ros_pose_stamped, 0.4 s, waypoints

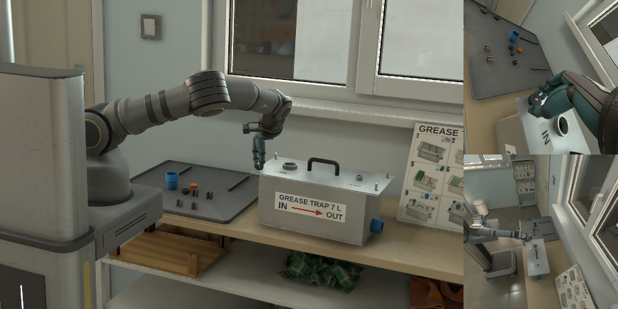R 499 -221 172, 0 -1 -100, 82 57 0, 24, tips 13 21 105, 18 58 106, 3 57 105. Base. Camera -1105 -834 692, 88 38 -28, 41 -91 3
pose: {position: {x: 0.4991, y: -0.2208, z: 0.1719}, orientation: {x: 0.464, y: 0.886, z: -0.003, w: 0.002}}
gripper: {position: 0.0240}
thumb: {thumb_x: 0.0129, thumb_y: 0.0210, thumb_z: 0.1046}
index: {index_x: 0.0179, index_y: 0.0579, index_z: 0.1056}
middle: {middle_x: 0.0031, middle_y: 0.0574, middle_z: 0.1050}
base: {forward: 0.0000, left: 0.0000, turn_left: 0.000}

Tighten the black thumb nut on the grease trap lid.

pose: {position: {x: 0.4983, y: -0.2200, z: 0.1710}, orientation: {x: 0.693, y: 0.721, z: -0.003, w: -0.001}}
gripper: {position: 0.0045}
thumb: {thumb_x: 0.0144, thumb_y: 0.0425, thumb_z: 0.0977}
index: {index_x: 0.0169, index_y: 0.0440, index_z: 0.1012}
middle: {middle_x: 0.0041, middle_y: 0.0519, middle_z: 0.1030}
base: {forward: 0.0001, left: 0.0000, turn_left: 0.000}
